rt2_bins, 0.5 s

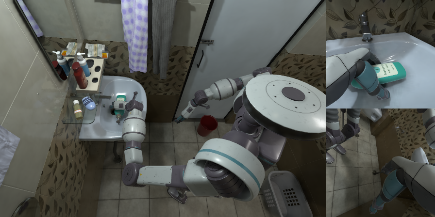R 376 -265 767, 33 -15 -93, 2 99 -15, 119, tips 21 -14 152, 30 130 154, 6 130 155. L 785 20 825, 32 -38 -87, -76 -65 0, 96, tips 21 0 153, 30 -116 155, 6 -117 155. Base. Camera 161 502 2008, 26 -48 -84, -78 -61 11

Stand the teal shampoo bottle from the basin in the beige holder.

0 128 128 128 128 128 128 0 128 128 128 128 128 128 128 128 128 128 128 128 128 128 128 69 128 124 128 128 125 128 128 129 127 128 128 128
